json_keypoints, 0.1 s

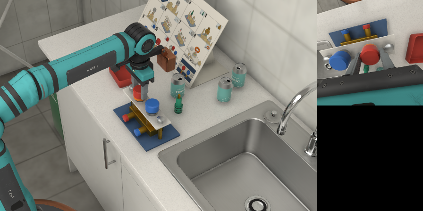R 487 237 127, 0 0 -100, -39 92 0, 47. Camera 318 -1035 1335, 13 70 -71, 99 -17 2
{"arm": {"points": [487.2, 237.4, 246.7, 500.4, 206.4, 126.8, 474.0, 268.0, 126.7]}}

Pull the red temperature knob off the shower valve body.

{"arm": {"points": [487.6, 236.8, 255.6, 498.4, 211.2, 135.7, 476.8, 261.8, 135.6]}}
